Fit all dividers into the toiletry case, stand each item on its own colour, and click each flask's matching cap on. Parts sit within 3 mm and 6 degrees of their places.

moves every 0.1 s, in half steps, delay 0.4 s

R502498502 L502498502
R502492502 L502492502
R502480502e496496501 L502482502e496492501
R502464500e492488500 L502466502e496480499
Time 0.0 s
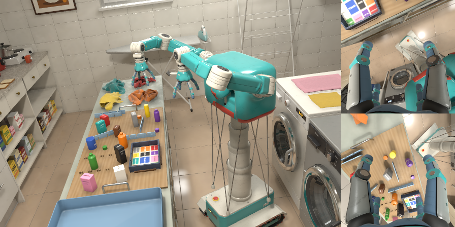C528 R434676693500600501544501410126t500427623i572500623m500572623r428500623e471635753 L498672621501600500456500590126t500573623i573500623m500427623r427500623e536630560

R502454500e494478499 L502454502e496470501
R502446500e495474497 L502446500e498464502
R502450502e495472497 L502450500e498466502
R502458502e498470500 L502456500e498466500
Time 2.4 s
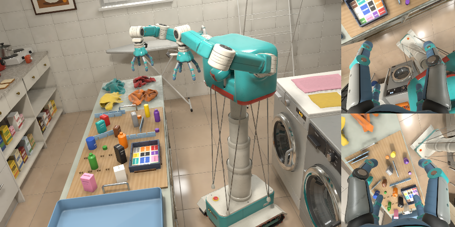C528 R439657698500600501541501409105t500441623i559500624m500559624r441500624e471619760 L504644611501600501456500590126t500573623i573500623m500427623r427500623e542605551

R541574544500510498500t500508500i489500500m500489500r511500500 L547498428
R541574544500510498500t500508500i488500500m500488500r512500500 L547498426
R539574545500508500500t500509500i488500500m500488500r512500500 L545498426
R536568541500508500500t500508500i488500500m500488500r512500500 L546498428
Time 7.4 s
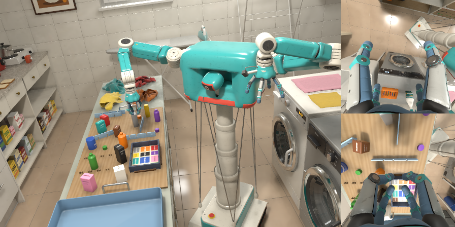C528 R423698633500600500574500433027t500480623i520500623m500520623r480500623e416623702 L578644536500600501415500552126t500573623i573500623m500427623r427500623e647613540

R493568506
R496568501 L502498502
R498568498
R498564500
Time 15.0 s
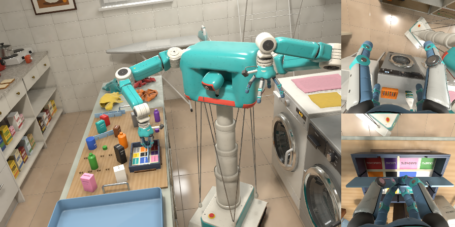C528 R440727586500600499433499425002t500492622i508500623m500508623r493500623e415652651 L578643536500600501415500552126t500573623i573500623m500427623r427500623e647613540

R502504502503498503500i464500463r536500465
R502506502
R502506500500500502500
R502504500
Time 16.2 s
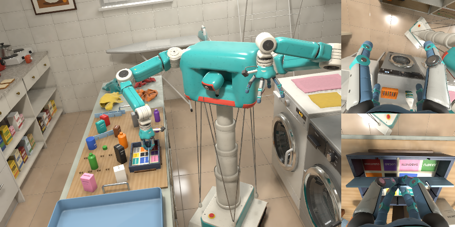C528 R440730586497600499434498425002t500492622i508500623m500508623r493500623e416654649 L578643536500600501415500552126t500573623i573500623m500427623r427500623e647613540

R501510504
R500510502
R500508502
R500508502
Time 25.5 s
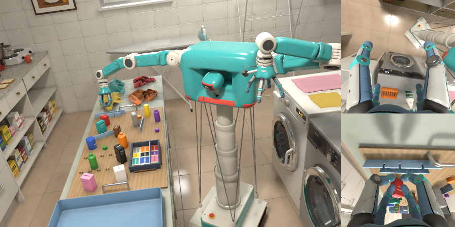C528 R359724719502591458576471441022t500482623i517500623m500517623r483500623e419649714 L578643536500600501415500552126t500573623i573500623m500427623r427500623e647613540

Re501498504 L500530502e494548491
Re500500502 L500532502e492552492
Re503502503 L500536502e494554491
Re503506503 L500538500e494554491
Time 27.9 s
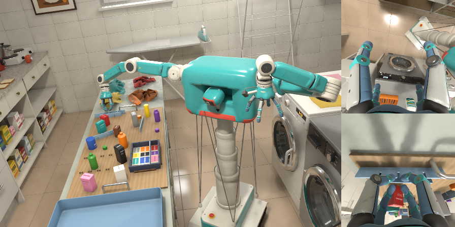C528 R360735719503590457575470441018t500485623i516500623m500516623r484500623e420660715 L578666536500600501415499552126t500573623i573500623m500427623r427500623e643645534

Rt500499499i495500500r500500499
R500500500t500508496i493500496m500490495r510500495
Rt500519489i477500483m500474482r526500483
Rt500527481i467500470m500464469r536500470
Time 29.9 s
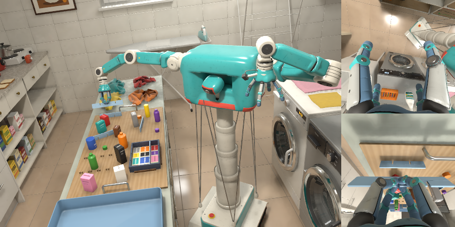C528 R360717719503591458575470441002t500493622i508500622m500508622r492500622e422641718 L578645536500600501415499552126t500573623i573500623m500427623r427500623e643624534

hold
R500496500
hold
Re506504509
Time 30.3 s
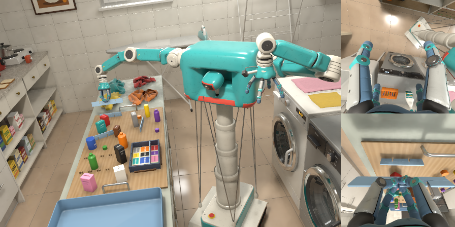C528 R361716719504590458575470441002t500493622i508500622m500508622r492500622e422640719 L578644536500600501415499552126t500573623i573500623m500427623r427500623e643623535

Rt501527477m501464467
R500498502500502500500e507506513
R500496500e507506515
Re509510512 Le500502500
Rt501527477m501464466
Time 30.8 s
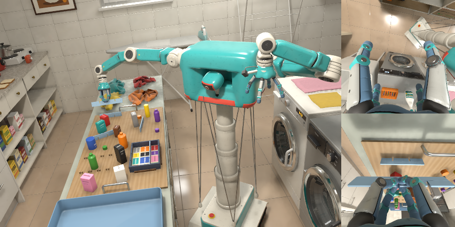C528 R360716719504590458575470442002t500493622i508500622m500508622r492500622e423641720 L578644536500600501415499552126t500573623i573500623m500427623r427500623e643623535

Rt501527477m501464466e507512511 Le500500500
Rt501527477i466500468m501464467
Rt501527477m501464467e509516512
Rt501527477m501464467
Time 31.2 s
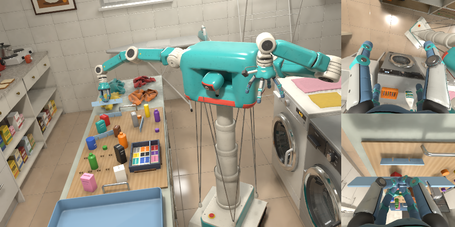C528 R360715719503590458575470441002t500493622i508500622m500508622r492500622e424643722 L578644536500600501415499552126t500573623i573500623m500427623r427500623e643623535

Rt501527477m502464467e508518510
Rt501527477m502464467e508522510
Rt501527477m502464467
Rt501527477m502464467e505516505
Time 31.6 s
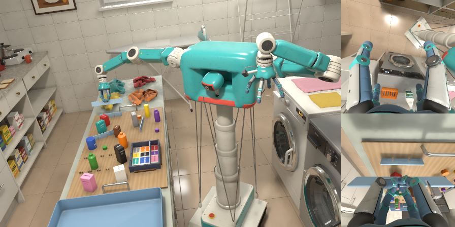C528 R360715719503591458575470441002t500493622i508500622m500508622r492500622e426645725 L578644536500600501415499552126t500573623i573500623m500427623r427500623e643623535

Rt501527477m502464467e508526507
Rt501527477m502464467
Rt501527477m502464467e504522501
R502498500t501527477m502464467e505528503
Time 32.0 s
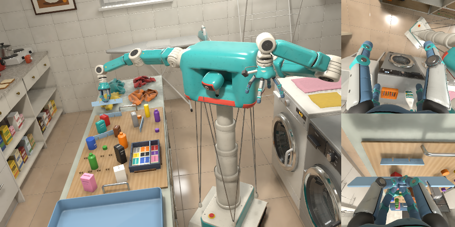C528 R360715719503591458575470441002t500493622i508500622m500508622r492500622e427649726 L578644536500600501415499552126t500573623i573500623m500427623r427500623e643623535

Rt501527477m502464467e504528501
Rt501527477m502464467
Rt501527477m502464467e500514498
Rt501528477m502464467
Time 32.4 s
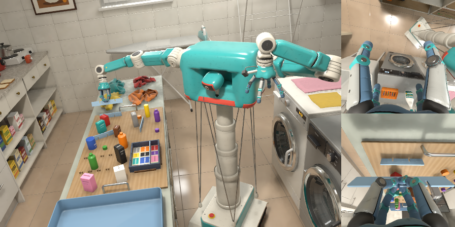C528 R360715719503591458575470441002t500493622i508500622m500508622r492500622e429654727 L578644536500600501415499552126t500573623i573500623m500427623r427500623e643623535

Rt501528477m502464467
Rt501528476m502464466
Rt501528476m502464466
R502492498498498502500t501528476m502464466
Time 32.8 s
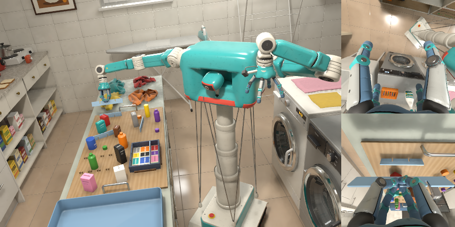C528 R360715719503591458575470441002t500493622i508500622m500508622r492500622e429658727 L578644536500600501415499552126t500573623i573500623m500427623r427500623e643623535

R506476490499490504500t501528477m502464467
R513462477502476510500t501528476m502464466
R524464454502456520500t501528476m502464466
R532474433504440528500t501528476m502464466r535500467
R536484424505432532500t501528476m502464466
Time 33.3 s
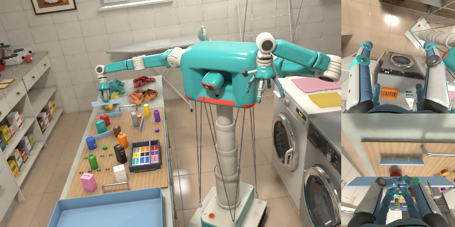C528 R361714719503590457576471442002t500493622i508500622m500508622r492500622e430657729 L578644536500600501415499552126t500573623i573500623m500427623r427500623e643623535

R538490422503428532500t501528476m502464466
R538494422505428530500t501528476m502464466e513506511
R540496421504426528500t501528476m503464466e507508505
R538496422504426528500t501528476m503464466e502508500
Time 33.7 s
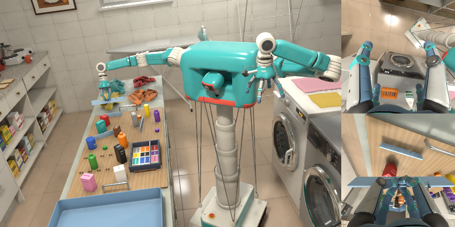C528 R366708707502592462595486473002t500493622i508500622m500508622r492500622e437654737 L578644536500600501415500552126t500573623i573500623m500427623r427500623e643623535

R538496422506426527500t501528476m503464466e495502495
R538496422506428525500t501528476m503464466e490494492
R538496422505426523500t501528476m503464466e485492487
R538498424505426523500t501528476m503464466
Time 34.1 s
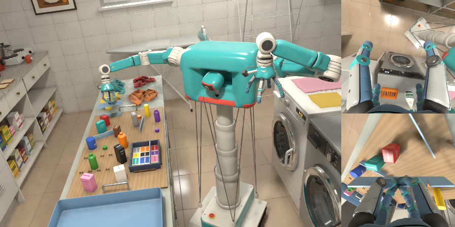C528 R374708690502594466596508528002t500493622i508500622m500508622r492500622e439655739 L578644536500600501415499552126t500573623i573500623m500427623r427500623e643623535

R538498424505426523500t501528476m503464466
R538496422505426521500t501528476m503464466
R538496424506426519500t501528476m503464466
R538496424506426519500t501528475m503464466
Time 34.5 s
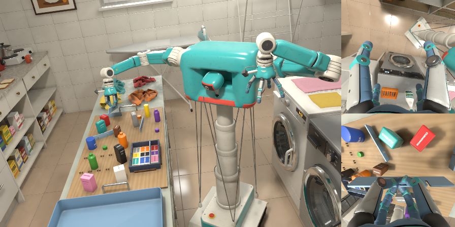C528 R383708673501596472562522575002t500493622i508500622m500508622r492500622e436653736 L578644536500600501415499552126t500573623i573500623m500427623r427500623e643623535

R538496422506426519500t501528475m503464466
R538496422506424519500t501528475m503464466
R538496424506424517500t501527476i468500470m503464465
R538496424507424515500t501527477m503464466e466518438
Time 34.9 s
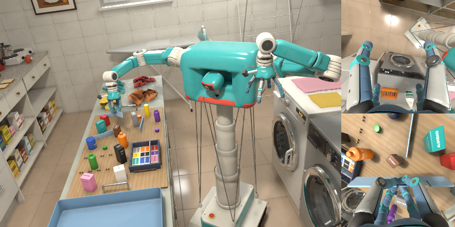C528 R391708656500597477508523597002t500493622i508500622m500508622r492500622e429650729 L578644536500600501415499552126t500573623i573500623m500427623r427500623e643623535

R538496422507422515500t501527477m503464466e468536431
R538496422507422513500t501527477m503464466
R540496421507424511500t501527477m503464466
R540496421507424511500t501527477m503464465
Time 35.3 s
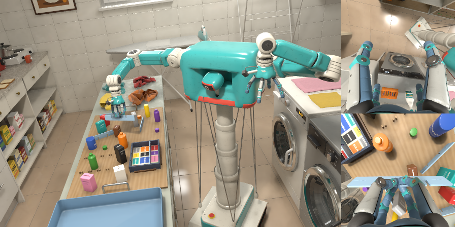C528 R399707639498598482451515586001t500494621i508500622m500508622r492500622e421649716 L578644536500600501415499552126t500573623i573500623m500427623r427500623e643623535

R538496422507422511500t501527477i468501471m503464465
R538496424508422510500t501527477m503464465
R540496423508422508500t501527477m503464465
R540498423508422507500t501527477i468501470m503464465r535501467
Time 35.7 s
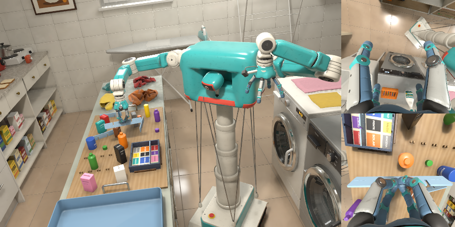C528 R407707622498599487410504544001t500494621i508500622m500508622r492500622e415657699 L578644536500600501415500552126t500573623i573500623m500427623r427500623e643623535

R538502424508424507500t501527477m503464465r535501467
R535512429507428505500t501527477i468501471m503464465r535501467
R531522438507436505500t501527477i468501471m503464465r535501467
R528532451505448503500t501527477i468501470m503464465r535501467
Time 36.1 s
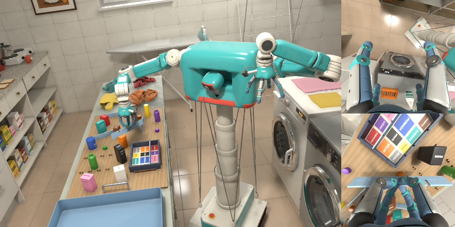C528 R416707605497600493401496487001t500494621i508500622m500508622r492500622e413662678 L578644536500600501415500552126t500573623i573500623m500427623r427500623e643623535

R520538463504460501500t502527477i468501470m503464465r535501467
R513546477502474502500t502527477i468501471m503464465r535501467e516528472
R507550486500484502500t502527477i468501471m503464465r535501467
R505546495500492500500t502527477i468501471m503464465r535501467
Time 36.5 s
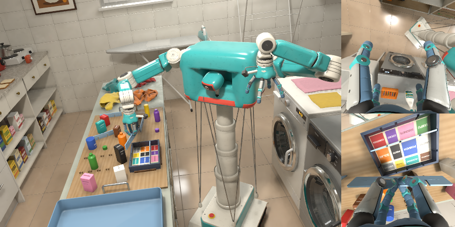C528 R423711590496600498421496439001t500494621i508500622m500508622r492500622e415665662 L578644535500600501415500552126t500573623i573500623m500427623r427500623e643623535

R502534500t502527477i468501470m503464465r535501467
R500518502t502527477i468501470m503464465r535501467
Rt502527477i468501471m503464465r535501467
Rt502527477i468501471m503464464r535501467
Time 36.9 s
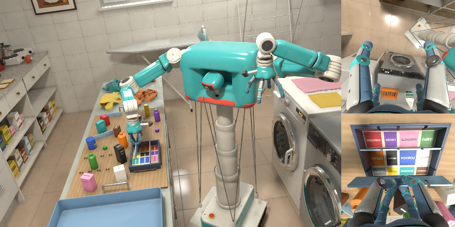C528 R425722585496600499433497426001t500494621i508500622m500508622r492500622e418670657 L578644535500600501415499552126t500573623i573500623m500427623r427500623e643623535

Rt502527477i468501471m503464465r535501467
Rt502527477i468501470m503464464r535501467
Rt502527477i468501470m503464464r535501467
R502498502502500502500t502527477i468501471m503464464r535501467
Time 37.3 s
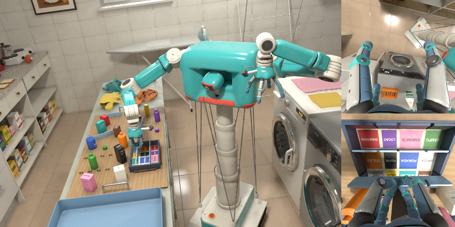C528 R425726585496600499433497426001t500494621i508500622m500508622r492500622e419671657 L578644536500600501415499552126t500573623i573500623m500427623r427500623e643623535

R502502502503500503500t502527477i468501471m503464464r535501467
R502506500503500503500t502527477i468501471m503464464r535501467
R500506502t502527477i468501471m503464464r535501467
R500504502500500502500t502527477i468501471m503464464r535501467
R500504500t502527477i468501471m503464464r535501467
R502504498t502527477i468501471m503463464r535501467
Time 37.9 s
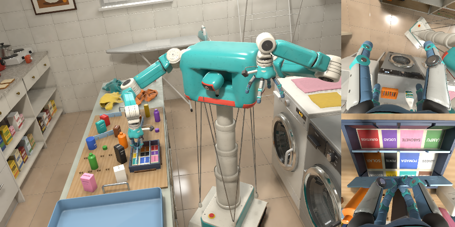C528 R425727585494600501433497426001t500494621i508500622m500508622r492500622e419671656 L578644536500600501415499552126t500573623i573500623m500427623r427500623e643623535

R502504498498500500500t502527477i468501471m503463464r535501467
R500504500496500499500t502527477i468501471m503463464r535501467
R500504502496500499500t502527477i468501472m503463464r535501467
R500504502496500501500t502527477i468501472m503463464r535501467
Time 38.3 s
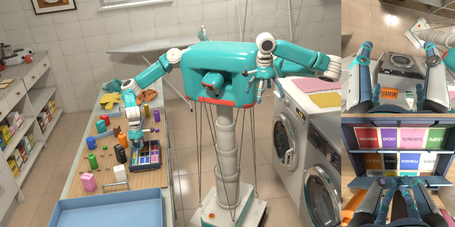C528 R425729585493600501433496426001t500494621i508500622m500508622r492500622e420672656 L578644536500600501415499552126t500573623i573500623m500427623r427500623e643623535

R500506502496500501500t502527477i468501472m503463464r535501467
R500508502t502527477i468501472m503463464r535501467
R500508502t502527477i469502472m503463463r535501467
R501508504t502526477i469502472m503463463r535501467
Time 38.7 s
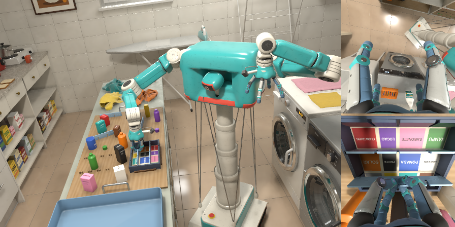C528 R425730585494600499433495426001t500494621i508500622m500508622r492500622e420673657 L578644536500600501415499552126t500573623i573500623m500427623r427500623e643623535

R500508502t502526477i469502472m503463463r535501467
R500510502t502526478i469502473m503463464r535501468
R502510502t502526478i469502473m503463464r535501468
R502508502t502526478i469502473m503463464r535501468
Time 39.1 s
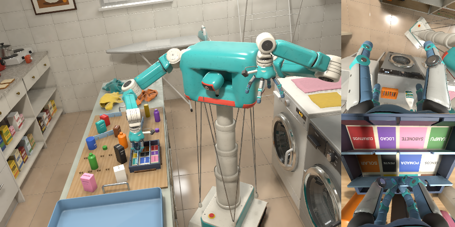C528 R425732585494600497433494426001t500494621i508500622m500508622r492500622e420674658 L578644535500600501415499552126t500573623i573500623m500427623r427500623e643623535

R500508502t502526478i469502473m503463464r535502468
R500508502t502526478i469502473m503463464r535502468
R500504502t502526478i469502473m503463464r535502468
Rt502526478i469502473m503463464r535502468
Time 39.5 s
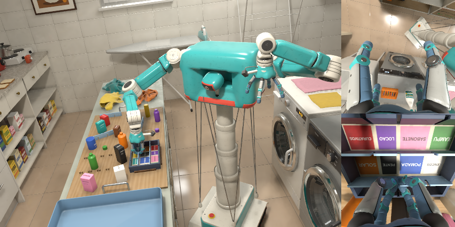C528 R425735585494600497433494426001t500494621i508500622m500508622r492500622e420675658 L578644535500600501415499552126t500573623i573500623m500427623r427500623e643623535

Rt502526478i469502473m503463463r535502467
Rt502526478i469502473m503463463r535502467
Rt501522483i474502479m502468472r530502475
Rt500509495i489501494m502486492r513501493
Rt500499500i501500500m500501500r499500500
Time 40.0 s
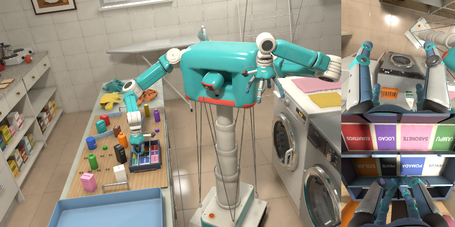C528 R425736585494600497433494426001t500494621i508500622m500508622r492500622e421675658 L578644536500600501415499552126t500573623i573500623m500427623r427500623e643623535

Rt500498500i502500500m500502500r498500500
R500500502t500497500i503500500m500503500r497500500
Rt500497500i504500500m500503500r496500500
Rt500494500i506500500m500505500r495500500
Rt500493501i506500501m500506500r495500500
Rt500495501i504500501m500504500r497500500
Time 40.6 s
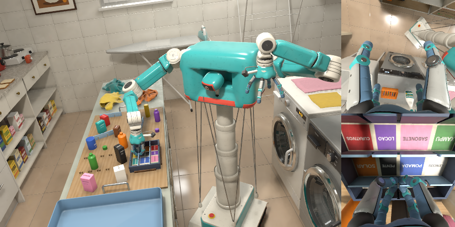C528 R425736585494600497433494426007t500491622i510500622m500511623r489500623e421675658 L578644535500600501415499552126t500573623i573500623m500427623r427500623e643623535

Rt500498501m500501500
hold
hold
hold
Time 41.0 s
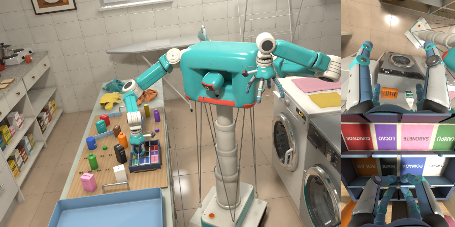C528 R425737585494600498433494426020t500484623i516500623m500517623r484500623e421675658 L578644535500600501415499552126t500573623i573500623m500427623r427500623e643623535

hold
R502494500
R500472502
R498448502498502500500
R492422508498516498500
R485408518500532498500t500496500i504500500m500504500r496500500e483470516
R474416528500550498500
R465438535497566497500
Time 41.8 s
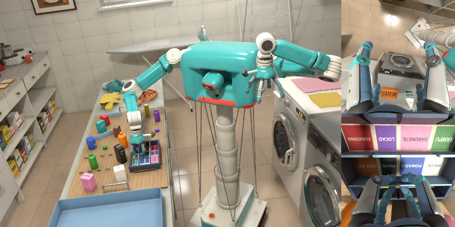C528 R425733585494600497433494426019t500483623i516500623m500516623r484500623e419673658 L578644535500600501415499552126t500573623i573500623m500427623r427500623e643623535

R461462537495574497500
R462480539497576497500
R462490539497576497500
R462494539497576497500e498504537
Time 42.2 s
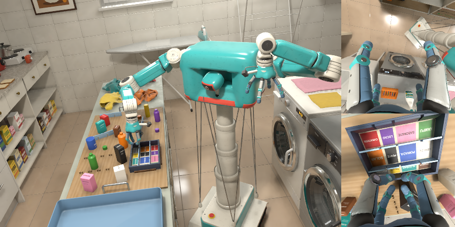C528 R421716589494600497414493449026t500480623i519500623m500519623r481500623e416667664 L578644535500600501415499552126t500573623i573500623m500427623r427500623e643623535

R462498539497576497500e502510534
R462498539498576498500
R462498539498576498500
R462498539497574497500
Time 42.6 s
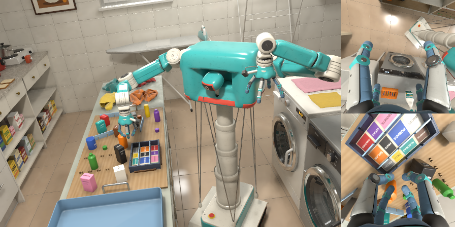C528 R412712598495600497400495504027t500480623i520500623m500520623r480500623e415666672 L578644536500600501415499552126t500573623i573500623m500427623r427500623e643623535

R462498539497576497500
R462498539498576498500
R462498539498576498500
R463498537498574498500e505508523
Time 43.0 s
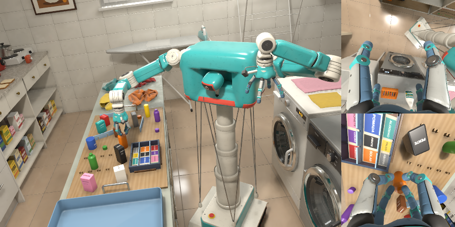C528 R404712606496600498418498557027t500480623i520500623m500520623r480500623e415667680 L578644536500600501415499552126t500573623i573500623m500427623r427500623e643623535

R461498537500574498500
R462500539499576496500
R462498539498576498500
R462498539500574498500
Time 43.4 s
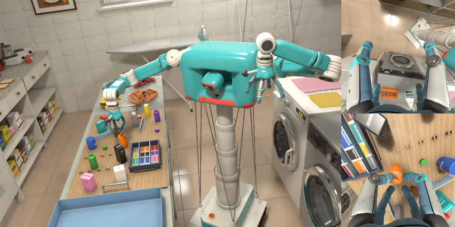C528 R395712615496600498463501593027t500480623i520500623m500520623r480500623e415667686 L578644536500600501415499552126t500573623i573500623m500427623r427500623e643623535

R462498539500576498500
R462498539500576498500e505506515
R462498539500576498500
R464498539500576498500
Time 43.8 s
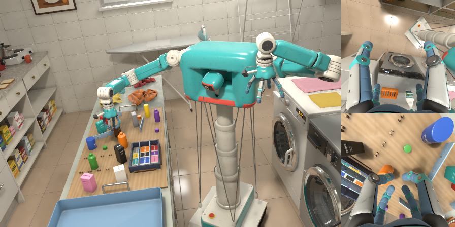C528 R387712623497600498519502598027t500480623i520500623m500520623r480500623e416667691 L578644536500600501415499552126t500573623i573500623m500427623r427500623e643623535

R463498537498576498500
R461498537500574498500
R462502539500574498500
R462506539500574500500e504512501
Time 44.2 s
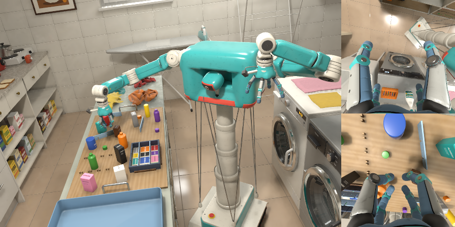C528 R378712631498600499570502572027t500480623i520500623m500520623r480500623e417667694 L578644536500600501415499552126t500573623i573500623m500427623r427500623e643623535

R462520539500576500500e505518497
R465534536500572498500
R472548529500558498500
R482558520500540500500
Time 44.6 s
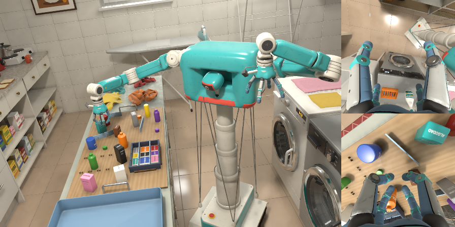C528 R370713640499600499597502523027t500480623i520500623m500520623r480500623e417668695 L578644536500600501415499552126t500573623i573500623m500427623r427500623e643623535

R490556510502522500500
R497542505
R500522500
hold
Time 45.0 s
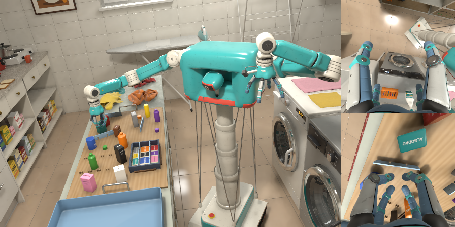C528 R363722646499600499597500474027t500480623i520500623m500520623r480500623e419672694 L578644536500600501415499552126t500573623i573500623m500427623r427500623e643623535

hold
hold
hold
hold
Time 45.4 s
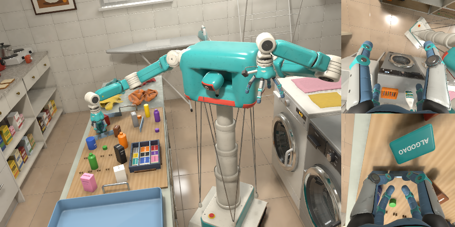C528 R362730647500600500595500468027t500480623i520500623m500520623r480500623e419674692 L578644536500600501415499552126t500573623i573500623m500427623r427500623e643623535

R500500502
R503514503500502500500
R505530505t500504500i497500500m500496500r503500500
R503534503t500505500i496500500r504500500
R500528502t500505500i496500500m500496500
R500514500t500505500i496500500m500495500r504500500
